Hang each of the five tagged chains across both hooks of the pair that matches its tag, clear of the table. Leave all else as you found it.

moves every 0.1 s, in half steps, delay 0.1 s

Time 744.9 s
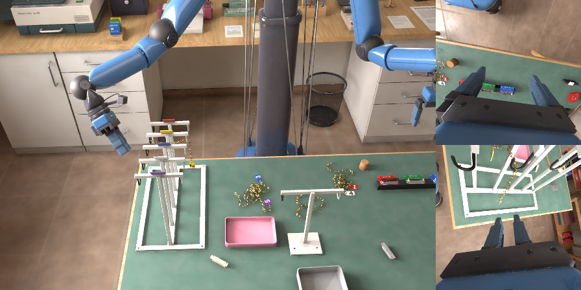C541 R426718500548578459501453412024e458668578 L672730530500600500600500500094e635695596

R516400501501506512500
R516398499493508514500
R520400497485508519500
R542414500483510519500
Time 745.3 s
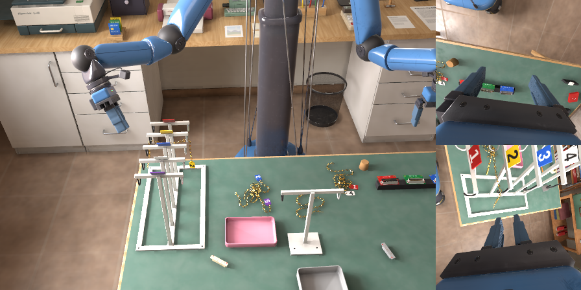C541 R429698501537581454501450413024e463674581 L672730530500600500600500500094e635695596

R566434502483510519500
R587462507487508515500
R601484508490506509500
R605496508492504504500
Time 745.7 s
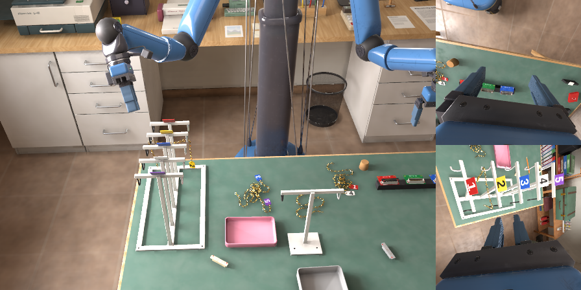C541 R444686502523579443503441419024e477685586 L672730530500600500600500500094e635695596

R605500510494502502500
R605504512498502502500
R605506512
R603514512504500498500
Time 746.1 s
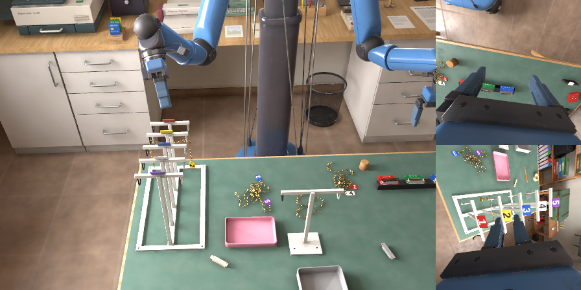C541 R468686504519578440502439421024e490692591 L672730530500600500600500500094e635695596

R601524512508500498500
R597536514510500497500
R595544515514500497500
R593548515516500499500
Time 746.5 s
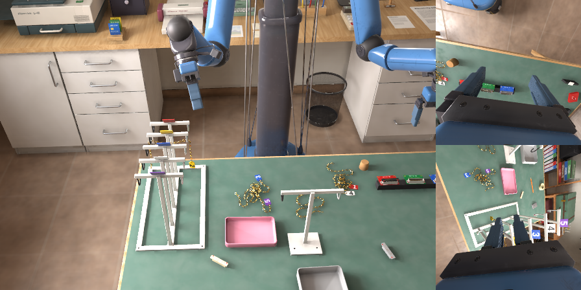C541 R492694507520582447501446416024e500696597 L672730530500600500600500500094e635695596

R593548515518498499500
R593548515518498499500
R593548515518500499500
R591548517518500501500
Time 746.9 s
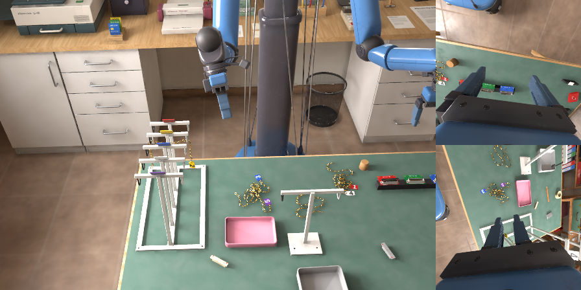C541 R513705510520589459501458409024e508698600 L672730530500600500600500500094e635695596

R591548517518500501500
R591548515518500503500
R591546515518500505500
R591546515518500505500
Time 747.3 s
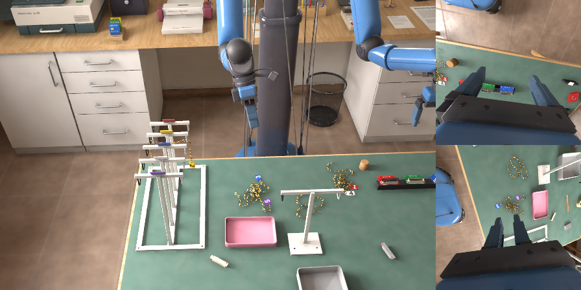C541 R534716513517594472502471404024e514698600 L672730530500600500600500500094e635695596

R591548517518502505500
R591548517518502507500
R589546515519500509500
R589546515517500509500
